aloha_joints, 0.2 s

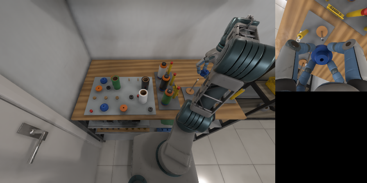R joints 27 2 5 99 0 77 -17, 509 -240 203, 0 0 -100, 98 -20 0, 50, tips 0 -32 157, 35 0 157, 0 37 157, -34 0 157. Torso joints 545. Base. Head 2 55. Camera 12 165 686, 57 2 -82, 3 -100 0
[0.468, 0.036, 0.081, 1.722, -0.007, 1.341, -0.301, 0.31, 0.000, -0.032, 0.157, 0.035, 0.000, 0.157, 0.000, 0.037, 0.157, -0.034, 0.000, 0.157, 0.545, 0.000, 0.000, 0.000, 0.033, 0.960]

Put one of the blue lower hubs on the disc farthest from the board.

[0.556, 0.045, 0.190, 1.588, -0.008, 1.368, -0.449, 0.22, 0.000, -0.020, 0.153, 0.017, 0.002, 0.150, 0.000, 0.017, 0.150, -0.015, 0.002, 0.150, 0.545, 0.000, 0.000, 0.000, 0.033, 0.960]
